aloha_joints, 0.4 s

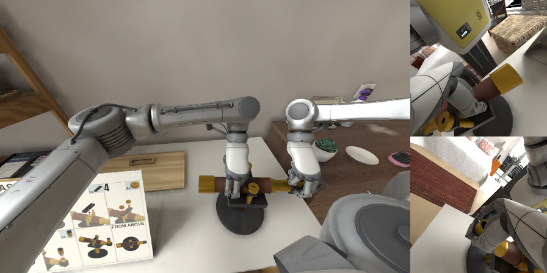R joints 81 110 -99 127 -57 90 48, 262 -400 181, 1 -1 -100, -92 40 -1, 31, tips 15 29 134, 29 75 135, 10 76 135, -11 46 60. L joints 96 1 -68 90 128 -96 -91, 344 -200 176, 0 1 -100, 93 -37 0, 42, tips 14 -23 134, 26 -81 135, 6 -82 135, -11 -47 60. Torso joints 636. Base. Head -21 39. Camera 134 -36 586, 72 -28 -63, -36 -93 0
[1.681, 0.024, -1.181, 1.562, 2.233, -1.684, -1.596, 0.41, 0.014, -0.023, 0.134, 0.026, -0.081, 0.135, 0.006, -0.082, 0.135, -0.011, -0.047, 0.060, 1.418, 1.924, -1.721, 2.211, -0.993, 1.579, 0.830, 0.30, 0.015, 0.029, 0.134, 0.029, 0.075, 0.135, 0.010, 0.076, 0.135, -0.011, 0.046, 0.060, 0.636, 0.000, 0.000, 0.000, -0.366, 0.679]

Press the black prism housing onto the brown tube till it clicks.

[1.688, -0.001, -1.174, 1.538, 2.229, -1.684, -1.600, 0.26, 0.023, -0.082, 0.101, 0.022, -0.047, 0.124, 0.006, -0.049, 0.121, -0.011, -0.047, 0.060, 1.422, 1.885, -1.710, 2.223, -0.978, 1.556, 0.869, 0.15, 0.024, 0.086, 0.099, 0.022, 0.044, 0.123, 0.006, 0.047, 0.121, -0.011, 0.046, 0.060, 0.636, 0.000, 0.000, 0.000, -0.364, 0.679]
